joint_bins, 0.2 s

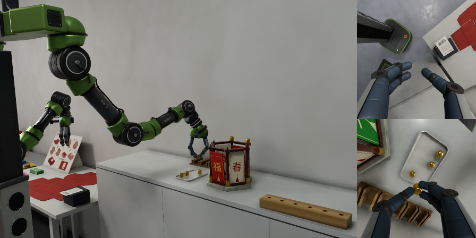R joints 22 33 76 -26 -82 -133, 634 -489 98, 0 7 -100, -32 95 6, 8, tips 0 -13 145, 12 13 147, -12 12 146. L joints -13 1 133 -24 -106 -151, 437 178 160, -9 -2 -100, 87 49 -9, 19, tips 0 19 145, 12 -18 147, -12 -18 146. Torso joints 811. Base. Camera -868 -1120 509, 89 43 -14, 43 -90 -3

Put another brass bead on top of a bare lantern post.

137 141 135 125 108 127 0 128 128 128 128 128 128 128 128 128 128 128 128 128 128 128 39 128 128 128 128 128 128 128 128 128 128 128 128 128
